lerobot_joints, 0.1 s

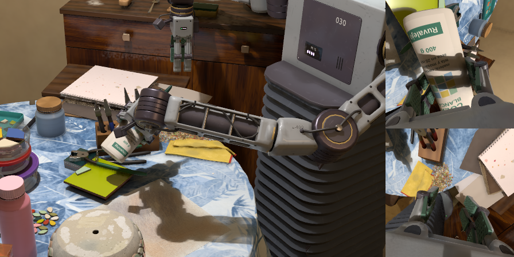R joints 76 78 -62 133 98 -103 80, 397 -298 978, 0 -1 -100, -42 -91 1, 60. L joints 66 8 -54 58 100 -81 63, 646 -120 921, -24 -75 -61, 49 -64 59, 70. Torso joints 255. Camera 1283 1019 1659, -50 -71 -50, -82 56 3
{"right_j1.pos": 76.2, "right_j2.pos": 78.0, "right_j3.pos": -62.0, "right_j4.pos": 132.7, "right_j5.pos": 97.5, "right_j6.pos": -102.9, "right_j7.pos": 79.8, "right_grip.pos": 53, "left_j1.pos": 66.1, "left_j2.pos": 7.8, "left_j3.pos": -53.9, "left_j4.pos": 57.7, "left_j5.pos": 100.2, "left_j6.pos": -81.5, "left_j7.pos": 63.1, "left_grip.pos": 63, "t1.pos": 255.2}

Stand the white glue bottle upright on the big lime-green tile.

{"right_j1.pos": 76.3, "right_j2.pos": 78.0, "right_j3.pos": -62.0, "right_j4.pos": 132.7, "right_j5.pos": 97.6, "right_j6.pos": -102.9, "right_j7.pos": 79.8, "right_grip.pos": 53, "left_j1.pos": 64.4, "left_j2.pos": 8.2, "left_j3.pos": -51.6, "left_j4.pos": 57.0, "left_j5.pos": 103.2, "left_j6.pos": -77.9, "left_j7.pos": 67.5, "left_grip.pos": 61, "t1.pos": 255.0}
